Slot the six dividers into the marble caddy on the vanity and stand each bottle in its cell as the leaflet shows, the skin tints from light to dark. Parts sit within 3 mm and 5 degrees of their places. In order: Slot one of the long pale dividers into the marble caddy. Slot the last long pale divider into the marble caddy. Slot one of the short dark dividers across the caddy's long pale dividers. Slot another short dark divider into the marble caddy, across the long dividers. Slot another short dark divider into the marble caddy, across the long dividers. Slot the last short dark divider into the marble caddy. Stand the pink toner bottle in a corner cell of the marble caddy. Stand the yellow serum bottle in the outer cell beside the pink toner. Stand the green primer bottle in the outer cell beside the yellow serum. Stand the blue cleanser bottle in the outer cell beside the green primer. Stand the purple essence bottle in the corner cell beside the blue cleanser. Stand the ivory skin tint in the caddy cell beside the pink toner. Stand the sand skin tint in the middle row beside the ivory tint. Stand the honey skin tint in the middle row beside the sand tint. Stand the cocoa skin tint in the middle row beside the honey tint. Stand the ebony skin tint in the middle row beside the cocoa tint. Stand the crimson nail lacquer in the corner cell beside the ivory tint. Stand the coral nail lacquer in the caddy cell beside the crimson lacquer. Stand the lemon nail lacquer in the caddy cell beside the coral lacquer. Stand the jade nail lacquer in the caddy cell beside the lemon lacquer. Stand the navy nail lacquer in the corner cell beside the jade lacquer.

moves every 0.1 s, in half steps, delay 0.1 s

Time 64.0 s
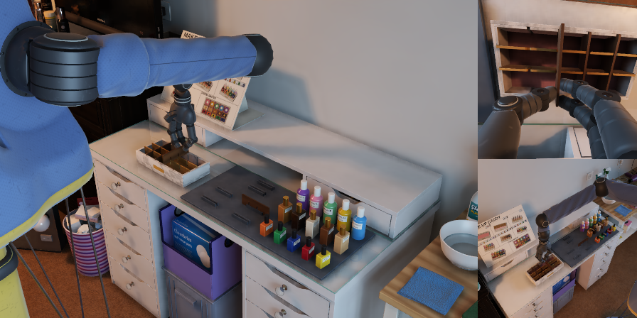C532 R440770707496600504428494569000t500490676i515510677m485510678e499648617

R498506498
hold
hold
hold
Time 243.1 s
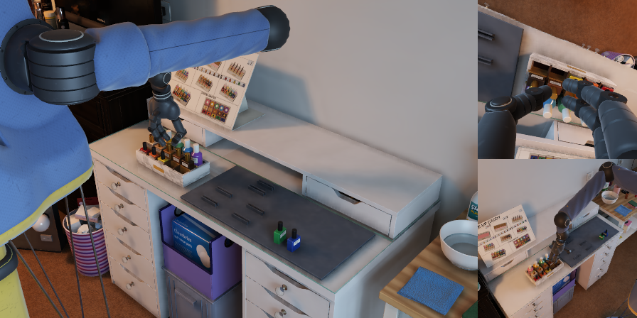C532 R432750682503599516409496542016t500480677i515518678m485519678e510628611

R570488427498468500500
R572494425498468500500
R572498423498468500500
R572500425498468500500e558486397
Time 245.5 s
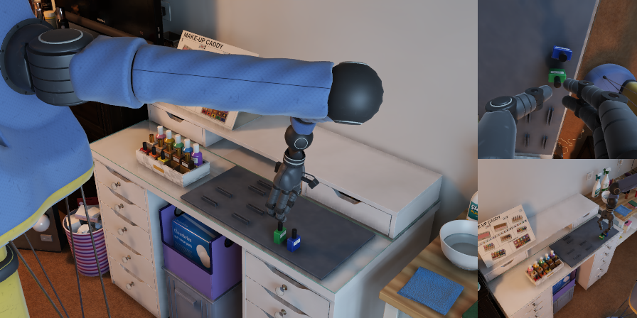C532 R523762593487599506441497420016t500480677i515518678m485519678e543620495

hold
hold
R498514498t500498500i500502500m500501500
R498532498500502500500
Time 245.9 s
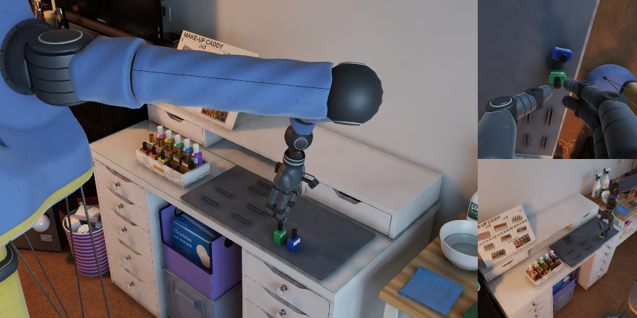C532 R523762593487599506440497420016t500480677i515518678m485519678e543621495

R498538498
R498534500500502500500
R496524500
R496512500
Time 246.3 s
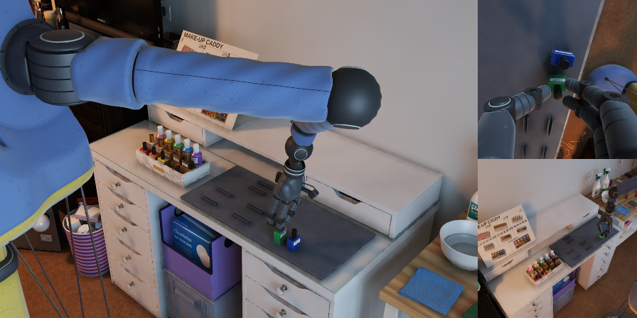C532 R523771593487599506439496421019t500478677i515520678m485520678e543624498

R496504498
hold
hold
hold
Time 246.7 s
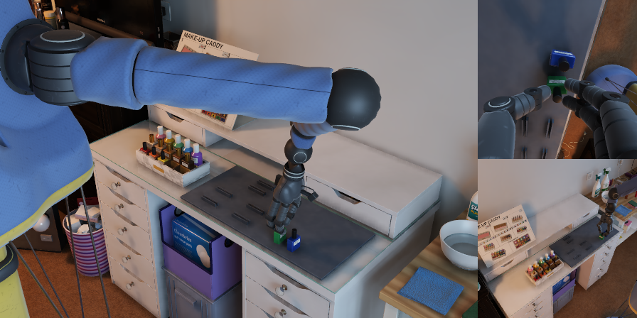C532 R523772593487599506439496421019t500478677i515520678m485520678e543625498

Rt500505500i500495500m500495500
hold
Rt500505500m500495500
Rt500505500i500495500m500495500
Rt500505500i500495500m500495500
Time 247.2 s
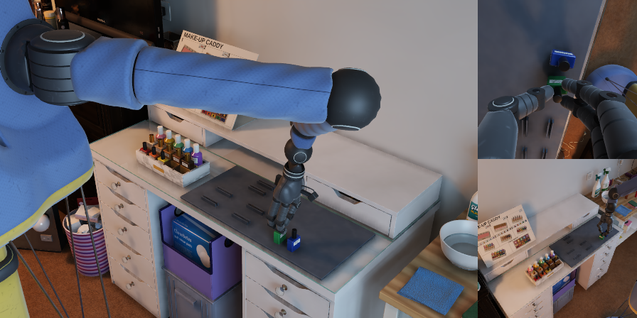C532 R523772593487599506439497421010t500483677i515515678m485515678e543625498

R498498500t500500499i500495500m500500499
R498498500t500499499i500495500m500500499
Ri500495500
Rt500504499i500500499m500497499
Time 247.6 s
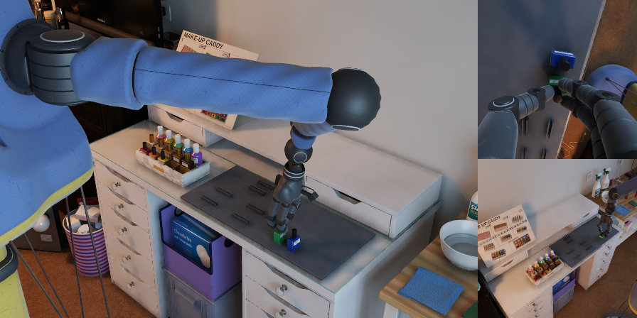C532 R523772593487599506439497421007t500483676i515510678m485515678e543625498

Rt500507498i500499498m500495498
Rt500509497i500498498m500493498
Rt500507498
R494492501t500505498
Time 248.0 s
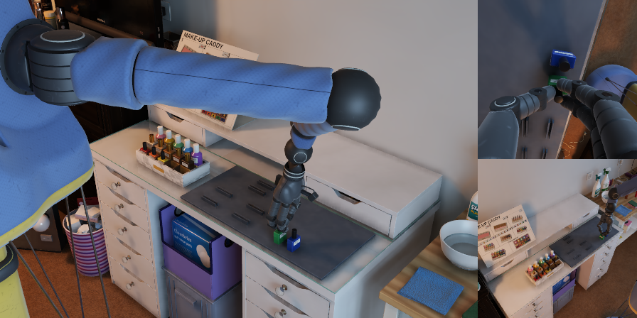C532 R523772593487599506439497421003t500486676i515507676m485515678e543625498

R489484507m500492498
R474478518500506500500
R454478534500514500500m500492497e503498528
R437480548498524500500e505498549
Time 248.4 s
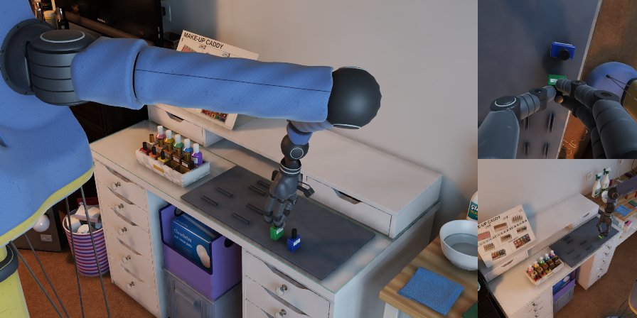C532 R520769596487599506437497423002t500486676i515506676m485515679e543625499

R422478561498532500500e504506561
R415478566500536500500e502512564
R413480566500536502500e501510566
R413480566500536502500e499514572
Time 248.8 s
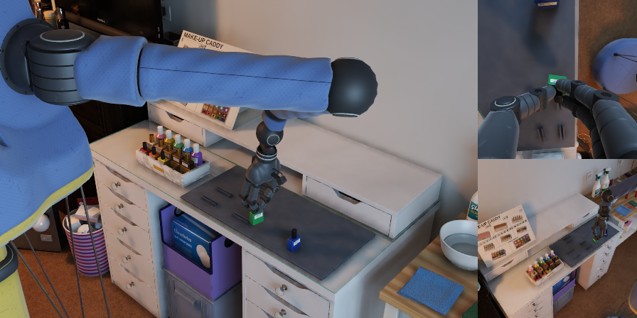C532 R503766610489599509420496441002t500486676i515506676m485515678e544625512

R413480566500538500500e496514578
R413482566502538500500e494508582
R415480568502536502500
R417478570500536502500
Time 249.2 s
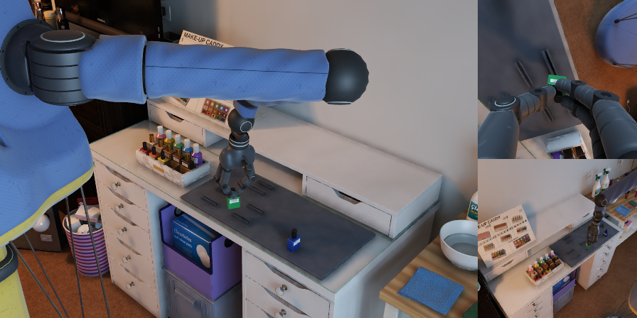C532 R485762625491599512406496466002t500486676i515506676m485515678e544627531

R419478570500538500500
R420478572500538500500e476506602
R422476575500536502500e472500602
R424474577500536502500
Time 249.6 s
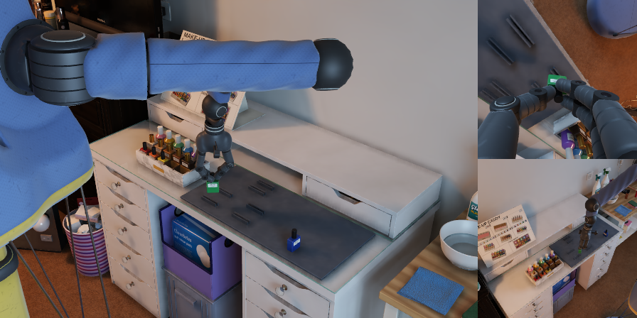C532 R468758641494599514400495494002t500486676i515506676m485515678e540629553

R424474577500538500500
R424474579500538500500
R426476579502538500500e450504600
R426482577502536500500e446502597
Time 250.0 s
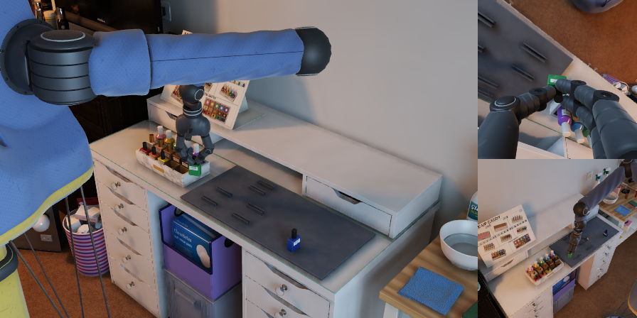C532 R452753659498599515403494523002t500486676i515506676m485515678e531631577

R426486579500536500500e438504600
R428496577500538500500
R430508573502538500500
R440520560502530500500
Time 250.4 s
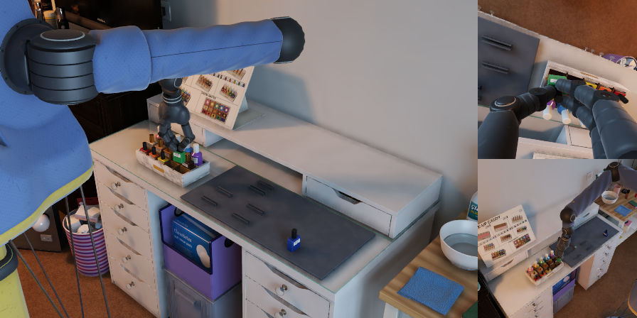C532 R437751677502599515413494550002t500486676i515506676m485515678e518631600

R456524542502522500500
R474520522502514498500
R489512507
hold
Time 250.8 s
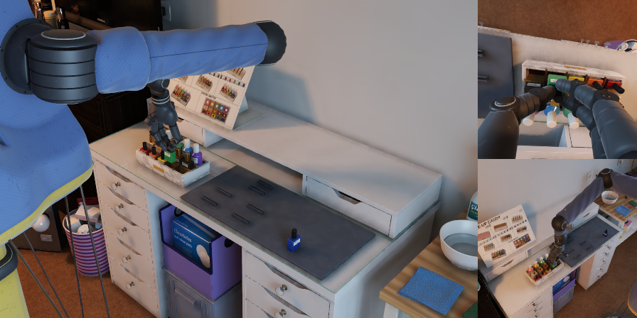C532 R429757686504599515422494562002t500486676i515506676m485515678e508638611

hold
hold
R500506500502500498500e498500502
R500516502502500496500
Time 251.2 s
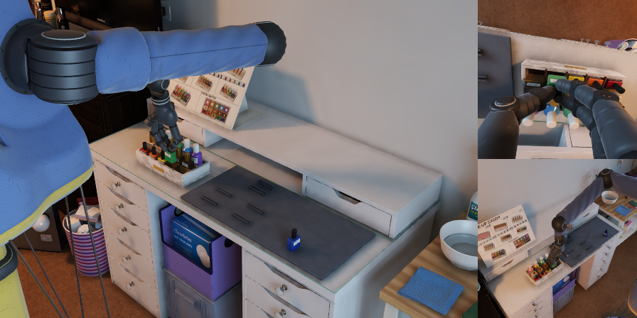C532 R429757686504599515422494562002t500486676i515506676m485515678e507638611

R498524502
R498530500
R498538498
R498542498
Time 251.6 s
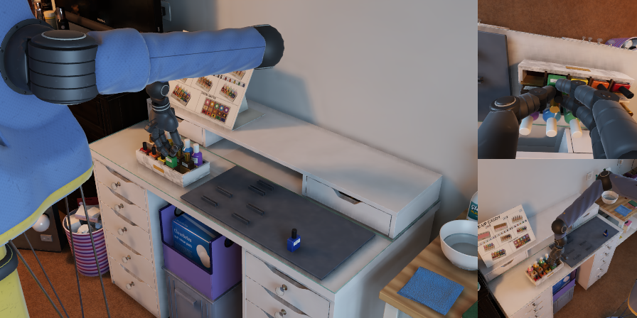C532 R430763686506599516422495562002t500486676i515506676m485515678e506641612

R498534500
R498524500
R498512498
hold
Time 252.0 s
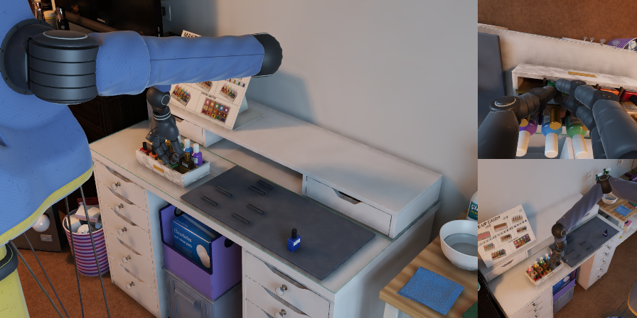C532 R430771686506599516422495562002t500486676i515506676m485515678e505646612

hold
Rt500502500i500501500m500494498
Rt500501500i500501500m500498499
Rt500499500m500501500
Rt500498500i500502500m500502500
Rt500497500i500503500m500503500
Rt500496500i500504500m500503500
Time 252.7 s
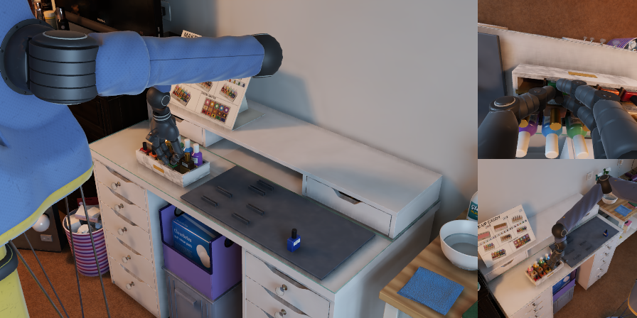C532 R430771686506599516422494562005t500485676i515507676m485517678e505646612

Rt500498500
Ri500505501m500501500
R496494500t500499500i500506501m500499500
R496478500i500506501
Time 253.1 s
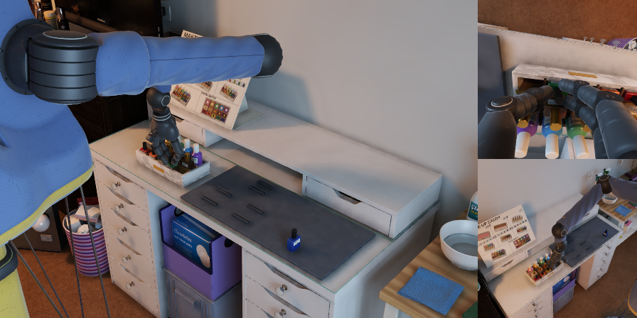C532 R430771686506599516422495562011t500482676i515512676m485520678e505647612

R498460496t500498500i500504501e506474501
R506442482500494498500i500503501e519456492
R512432465500488500500
R526434444500480500500
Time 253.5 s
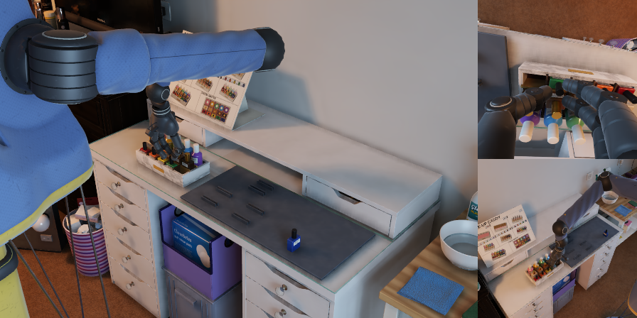C532 R430763684506598516420495560015t500480676i515517677m485518678e507641611

R541446428498474500500
R554462421498470500500
R562476420498470500500e565474408
R568486418496470500500e566474400
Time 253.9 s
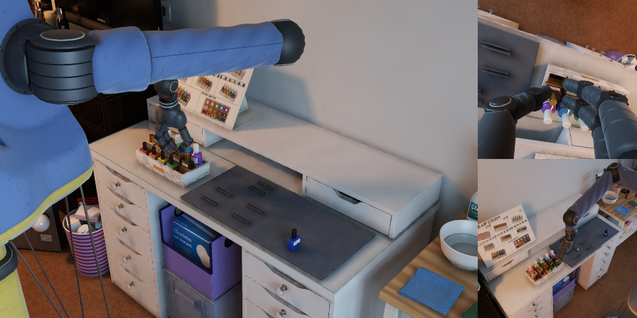C532 R439752670503598518411495545016t500480676i515518678m485518678e520632596

R570492423498470500500
R572498425498470500500
R574502427498470500500
R576504427498470500500e546490382
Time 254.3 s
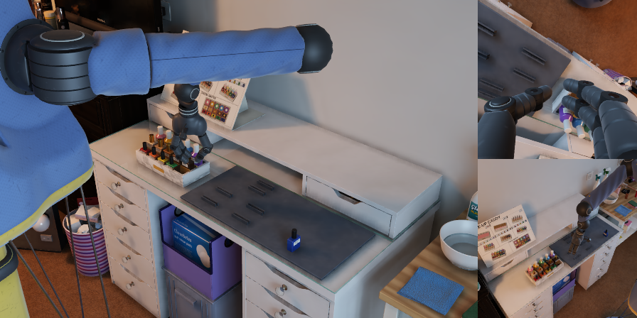C532 R454750652499599517403495523016t500480676i515518678m485518678e533628573

R573504429498470500500e537486387
R575502429498470500500e532488385
R577504429498470500500e528496378
R577504429500470500500e520494381
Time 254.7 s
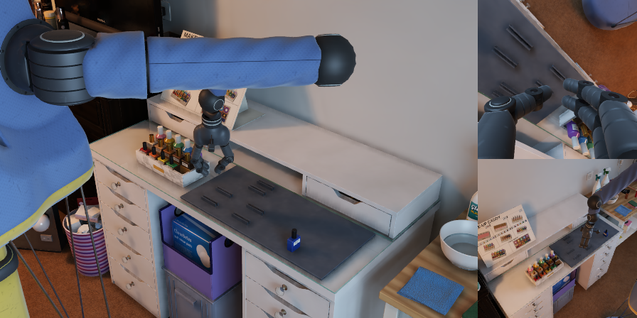C532 R471751636495599515400495500016t500480676i515518678m485518678e542626547

R577504431500472498500e515488389
R579502432500472498500
R581500434498470498500
R581502434498470500500
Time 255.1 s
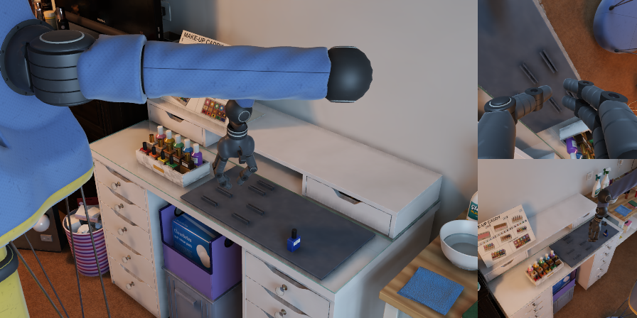C532 R489753620492599514403496477016t500480676i515518678m485518678e545624522

R579502435498470500500e497492411
R581502434500470498500e495486413
R581504436500470498500
R581508434498470498500
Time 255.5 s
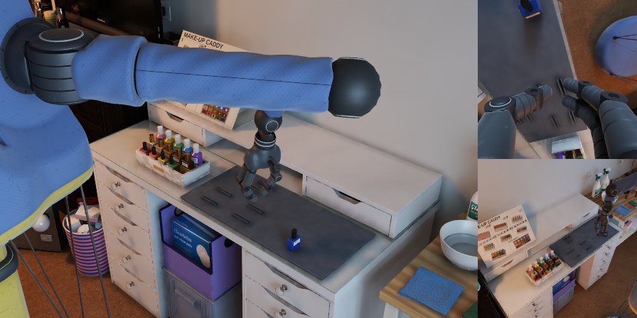C532 R507754605490599512411496455016t500480676i515518678m485518678e544621502

R579510435498470498500
R572518439500472498500
R566522444500474498500e492502461
R551522457498478498500e496500481
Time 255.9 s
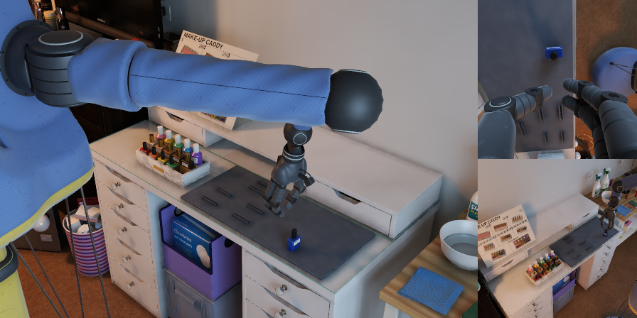C532 R525757590488599509423496436016t500480676i515518678m485518678e541621487

R533520471500486498500e497500488
R514512483500494498500e499504494
hold
hold
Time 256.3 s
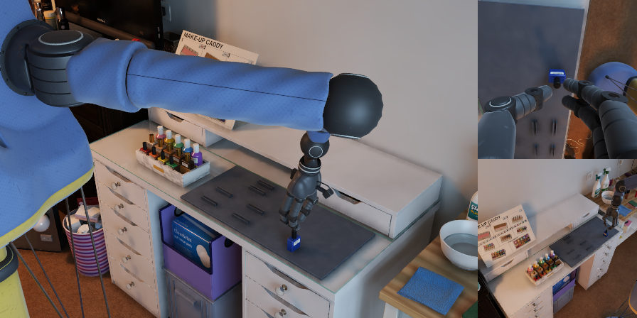C532 R533762583487599507431497427016t500480676i515518678m485518678e540621483

hold
R498516500
R498534500
R498540500
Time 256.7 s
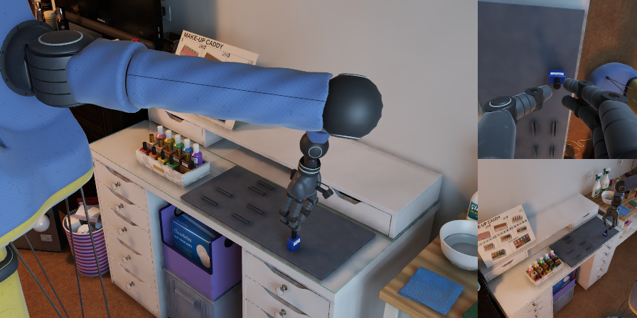C532 R533763583488599507431497427016t500480676i515518678m485518678e540622484

R498534500
R496524500
R496512500
R496504500
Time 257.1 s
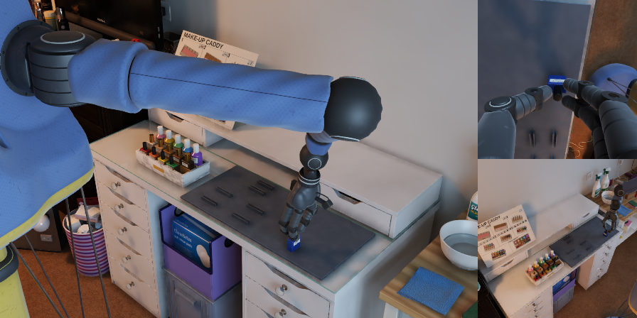C532 R533771583488599507431496427016t500480676i515518678m485518678e541625487

hold
R498496500
hold
Rt500503501i500497501m500495500
Rt500504501i500496501m500494500
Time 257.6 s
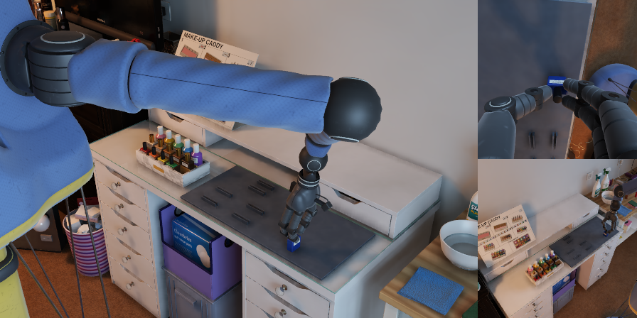C532 R533772583488599507431497427016t500480676i515518678m485518678e541625487

Rt500504500i500495500m500494500
Rt500506500i500494500m500494500
Rt500501499i500494499m500499499
Ri500494500
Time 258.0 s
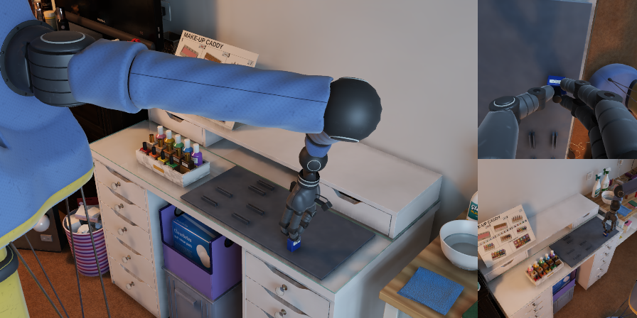C532 R533772583488599507431497427007t500484677i515513679m485514679e541625487

Rt500504498i500499499m500496498
Rt500507498i500498499m500493498
Rt500509498i500497498m500491498
Rm500491497
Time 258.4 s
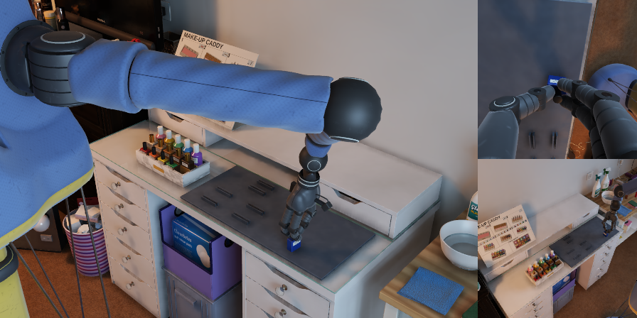C532 R533772583488599507431497428004t500485677i515509677m485514679e541625487

R496496500
R492490503m500490496
R485482511500502500500
R467476527500510500500t500504498i500501500m500492497
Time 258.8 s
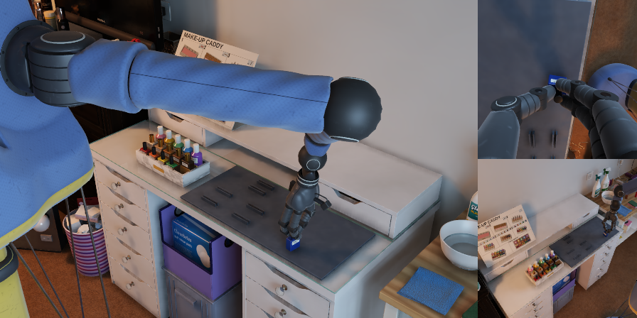C532 R532771584488599507431497428002t500486677i515506676m485514679e541625487

R449476543500518500500t500503499i500503501m500494498e507496535
R432476556498526500500i500502501m500493498
R423474565498532502500t500504498
R417474568500534502500t500505498i500499500m500492497
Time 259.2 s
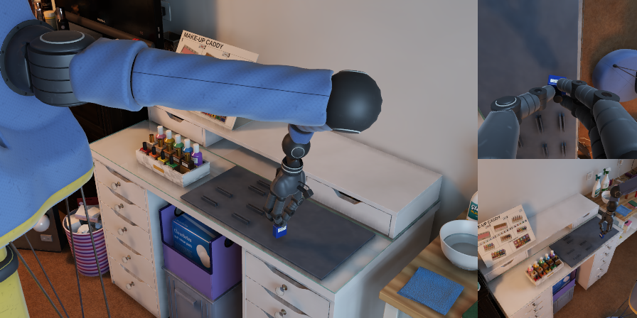C532 R520766595489599509420496440004t500485677i515508677m485514679e542624494

R417474568500534500500t500506497e505508567
R417474568500534500500t500507497i500498499m500491496e505506575
R419474568500534502500e505502575
R417478568500534502500m500490496e500510582
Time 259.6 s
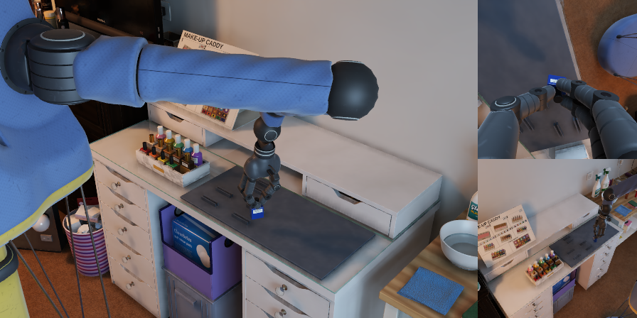C532 R503762610491599511407496463003t500486677i515507677m485514679e544625509

R419478570500534500500e497510588
R418484572500534502500e492510596
R420488572500534502500e488512599
R420488574502534500500e484512601
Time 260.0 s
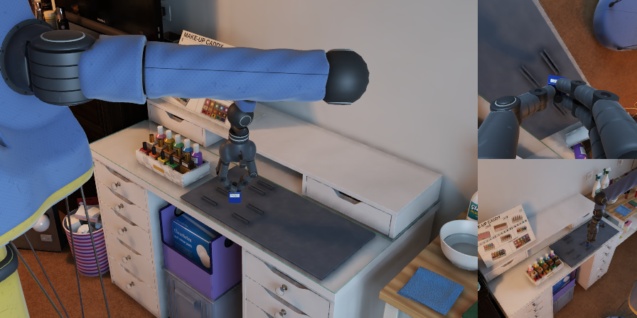C532 R486758627494599512401495489002t500486677i515507676m485514679e544627530

R420490576502534500500
R422490577500534500500
R422492577500534500500
R422492575500534500500e461516607
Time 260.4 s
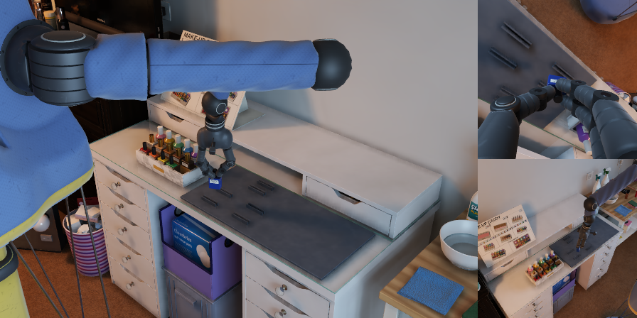C532 R469756644497599514401495515002t500486677i515507676m485514679e539630554

R420492574502534500500e455512606
R422492577502534500500e452514602
R422494575500534500500e446512603
R424496573500534500500e444516595
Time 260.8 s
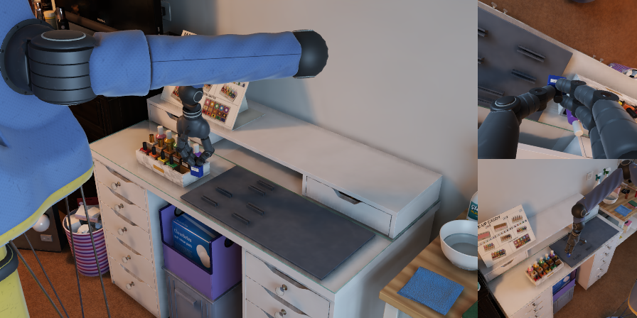C532 R453756661501599514409495540002t500486677i515507676m485514679e530633579

R429496569502532500500e443516585
R444500553502524500500e453514564
R460502536502516500500
R478504516t500505498m500491497
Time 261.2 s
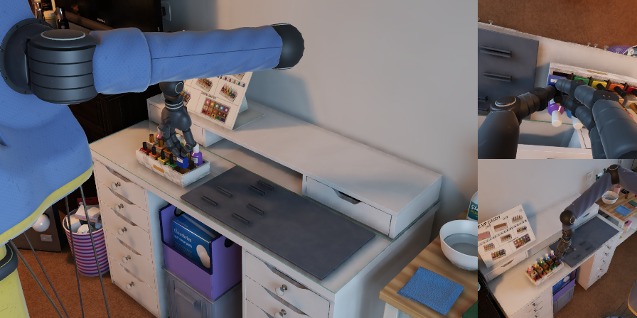C532 R440756676503599514419494559002t500486677i515507676m485514679e518636599

R492502503t500503499i500502501m500493498
R496500500500500500500
R498498500t500503499
hold
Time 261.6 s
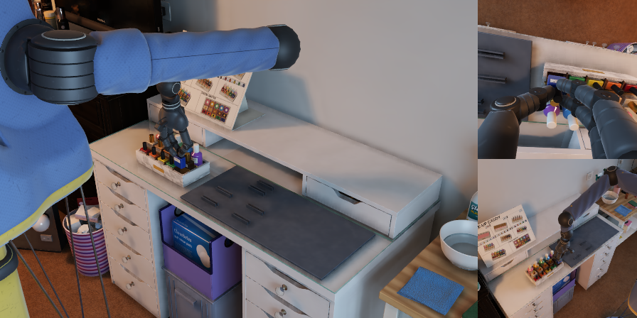C532 R438757677503599514421494561004t500485677i515508677m485514679e516637602

hold
R500506502
R502514504500500498500
R500524502
R498530500
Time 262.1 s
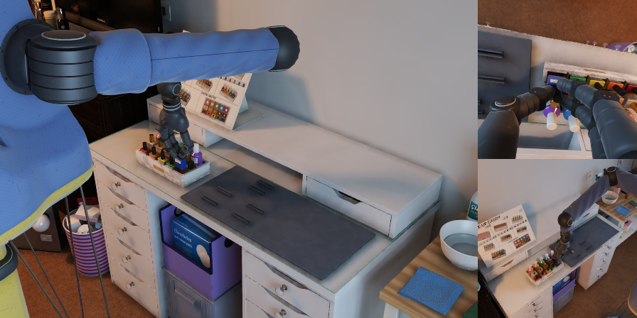C532 R439759677504599514421494560004t500485677i515508677m485514679e515638602

R498538498
R498542498
R496536500e496520500
R498524500t500504498
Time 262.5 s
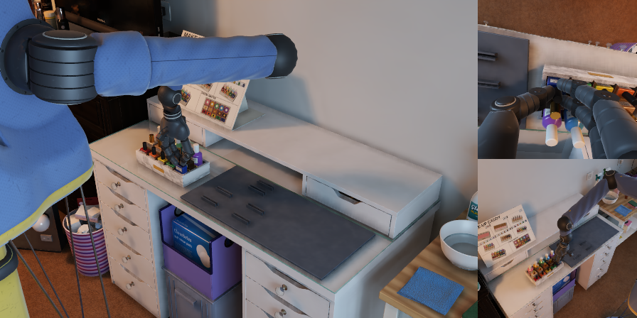C532 R439768677504599514421495560004t500485677i515508677m485514679e514644602

R498510500t500505498m500492497
Rt500505498i500499499
Rt500506498m500491497
Ri500498499
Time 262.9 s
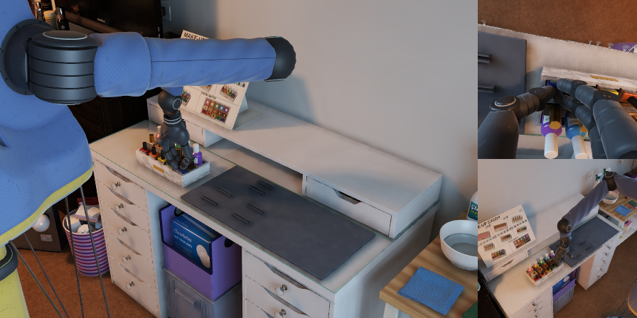C532 R439771678504599514421495561003t500485677i515508677m485514679e513645602

Rt500505498m500493497
Rt500502499i500500501m500498499
Rt500499500i500502500m500501500
Rt500497500i500503500m500502500
Rt500496500i500505500m500503500
Rt500496500i500505501m500504500
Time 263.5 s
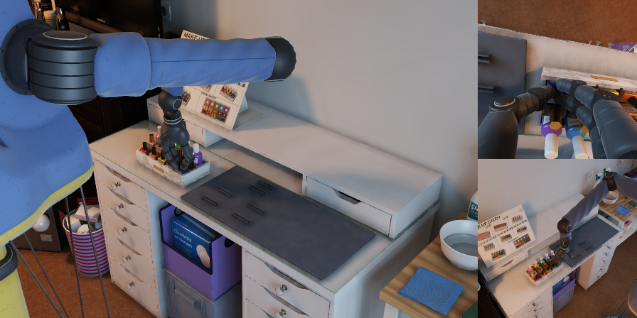C532 R439771677504599514421495561005t500484677i515508676m485516679e513645602

Rt500497500i500508501
Rm500502499
Ri500505501
Rm500500499
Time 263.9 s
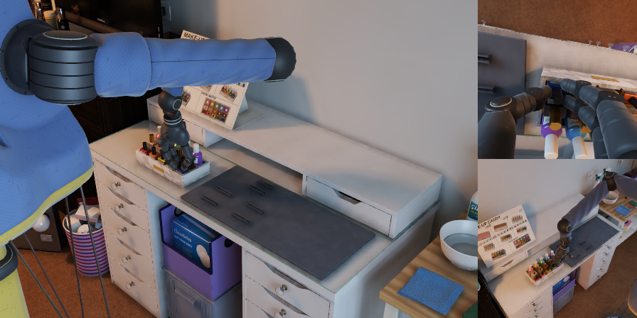C532 R439771677504599514421495561015t500480677i515515677m485519679e513645602

R498494500
R498476500i500501500
R496454504
R490428517498500500500
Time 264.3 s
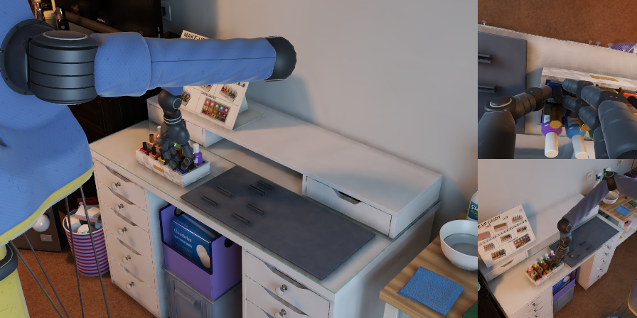C532 R439769677504599514421495560016t500480676i515518678m485519678e514644602

R485410533496502502500
R485404551492506501500e476440542
R486410565490508501500e465432553
R486420579490508503500e449410565
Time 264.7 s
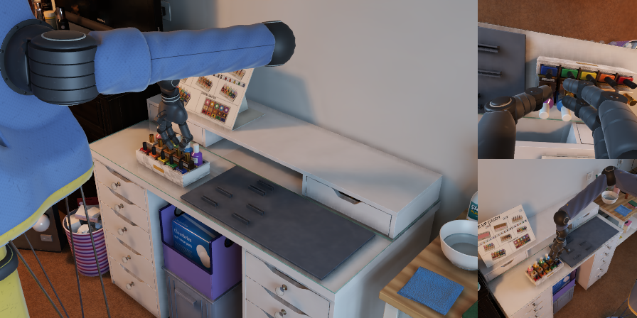C532 R437752684503599512422495562016t500480676i515518678m485519678e512634608

R487430585490506503500e441394568
R492442584490506503500e438410562
R493462574489508505500e436436554
R495482554494506503500e456468536
